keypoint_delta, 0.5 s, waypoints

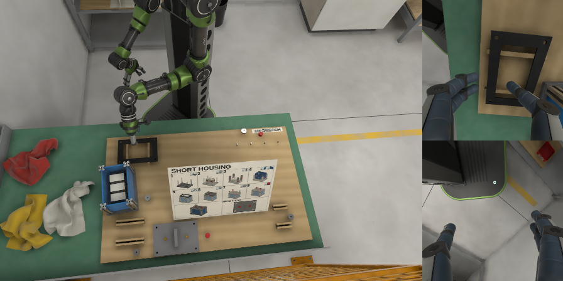R -376 1390 1032, 0 100 0, -63 0 -78, 126, tips 0 -75 146, 12 74 147, -12 74 147. L -274 1152 533, 0 100 0, 11 0 -99, 47, tips 0 33 145, 12 -32 146, -12 -32 146. Base. Camera 2075, 6 91 41, 100 -7 0

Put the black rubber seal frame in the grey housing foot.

R500500500500500500500500500t500500500i500500500m500500500 L501549500499500496498500505t500500500i500500500m500500500 B500500500
